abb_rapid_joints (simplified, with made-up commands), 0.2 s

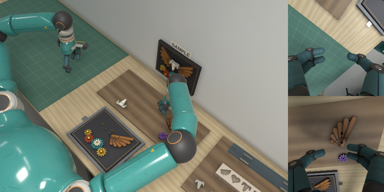R joints 143 56 -111 82 118 -76 139, 594 -152 58, 0 -1 -100, -4 -100 1, 49, tips 0 -34 131, 12 33 132, -12 33 132. L joints 131 95 -72 115 -65 103 -92, 431 295 169, 0 0 -100, -82 -57 0, 52, tips 0 35 132, 12 -34 133, -12 -34 133. Torso joints 317. Base. Camera 11 -517 1074, 46 41 -79, 71 -71 4
T_ROB_R: MoveAbsJ [143.3,56.1,-110.9,81.9,117.8,-76.4,138.9], v10, fine, tool0;
T_ROB_R: g_MoveTo 49.4;
T_ROB_R: Set_thumb [0.0,-33.8,131.0];
T_ROB_R: Set_index [11.5,32.5,131.6];
T_ROB_R: Set_middle [-11.5,32.9,131.7];
T_ROB_L: MoveAbsJ [131.3,95.3,-71.5,115.1,-64.7,103.2,-91.9], v10, fine, tool0;
T_ROB_L: g_MoveTo 51.8;
T_ROB_L: Set_thumb [0.0,34.8,132.1];
T_ROB_L: Set_index [11.5,-34.2,133.1];
T_ROB_L: Set_middle [-11.5,-34.2,132.9];
Set_torso [317.1];
Set_base [0.0,0.0,0.0];

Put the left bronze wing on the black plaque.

T_ROB_R: MoveAbsJ [142.9,54.7,-113.7,77.1,119.5,-75.2,150.1], v150, fine, tool0;
T_ROB_R: g_MoveTo 49.7;
T_ROB_R: Set_index [11.5,32.3,131.1];
T_ROB_R: Set_middle [-11.5,33.2,131.8];
T_ROB_L: MoveAbsJ [131.4,95.4,-71.5,115.1,-64.6,103.3,-91.9], v10, fine, tool0;
T_ROB_L: g_MoveTo 51.6;
T_ROB_L: Set_thumb [0.0,34.9,132.1];
T_ROB_L: Set_index [11.5,-33.2,132.6];
T_ROB_L: Set_middle [-11.5,-34.1,133.0];
Set_torso [316.2];
Set_base [0.1,0.1,0.0];
